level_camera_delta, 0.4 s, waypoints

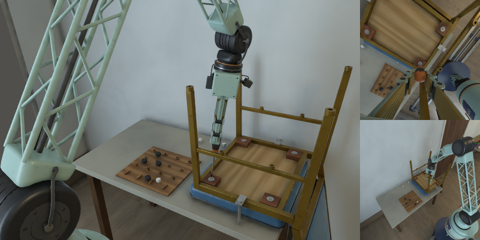R 99 514 906, -16 99 -2, -14 -4 -99, 31. Base. Camera 803, -2 44 90, 100 6 0

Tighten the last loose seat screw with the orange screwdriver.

R501500495511422501469 B500500500
